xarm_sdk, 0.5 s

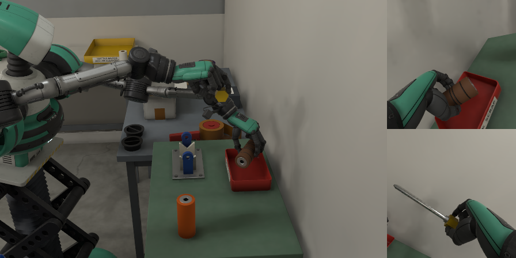R 676 -111 393, 57 13 -81, 79 18 59, 9, tips 16 35 122, 14 72 124, 6 45 62, -10 43 56, -22 41 51. L 750 121 92, 16 -6 -98, -94 29 -17, 43, tips 15 -16 124, 24 -75 125, 6 -75 125, -10 -43 56, -22 -42 51. Camera 790 -1064 819, -17 86 -48, 98 18 -1
right.set_servo_cartesian([675.6, -110.9, 393.0, 144.2, 0.0, 103.0])
right.set_gripper_position(77)
right.move_thumb(16.0, 34.7, 122.2)
right.move_index(14.3, 71.9, 123.8)
right.move_middle(6.4, 45.0, 62.4)
right.move_ring(-10.3, 43.1, 56.2)
right.move_little(-21.9, 41.4, 51.0)
left.set_servo_cartesian([750.2, 121.0, 91.9, -170.0, -0.4, -107.1])
left.set_gripper_position(384)
left.move_thumb(15.4, -16.3, 124.4)
left.move_index(23.7, -74.7, 125.5)
left.move_middle(5.7, -74.7, 125.3)
left.move_ring(-10.5, -42.9, 55.7)
left.move_little(-22.0, -41.7, 50.7)

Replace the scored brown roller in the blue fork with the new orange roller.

right.set_servo_cartesian([674.9, -110.9, 393.8, 144.1, -0.1, 103.0])
right.set_gripper_position(0)
right.move_thumb(21.8, 74.7, 98.3)
right.move_index(27.4, 15.3, 88.2)
right.move_middle(6.4, 45.0, 62.3)
right.move_ring(-10.6, 42.6, 55.6)
right.move_little(-21.4, 41.4, 51.0)
left.set_servo_cartesian([746.2, 119.0, 47.4, -170.0, -0.3, -107.1])
left.set_gripper_position(253)
left.move_thumb(18.3, -52.7, 113.1)
left.move_index(21.9, -55.8, 120.4)
left.move_middle(6.1, -57.0, 119.3)
left.move_ring(-10.7, -43.3, 55.5)
left.move_little(-21.6, -41.7, 50.6)
